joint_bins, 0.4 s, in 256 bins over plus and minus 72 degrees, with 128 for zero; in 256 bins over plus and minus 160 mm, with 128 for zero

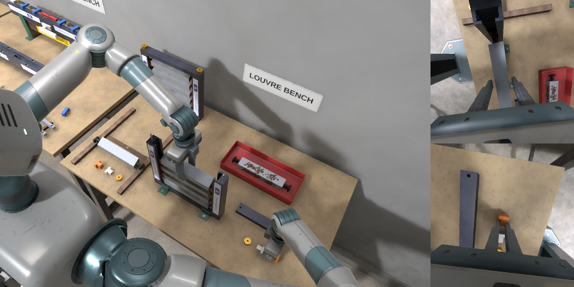R joints 71 69 -107 111 -112 61 -41, 455 -430 785, 0 0 -100, -100 0 0, 15. L joints 98 9 -111 108 -89 68 8, 489 -45 954, 0 -1 -100, 100 0 0, 54. Torso joints 774. Base. Camera 0 -437 1902, 54 31 -79, 53 -84 3

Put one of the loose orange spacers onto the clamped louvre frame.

129 129 128 129 129 129 128 0 129 128 129 129 129 129 128 107 128 128 128 128
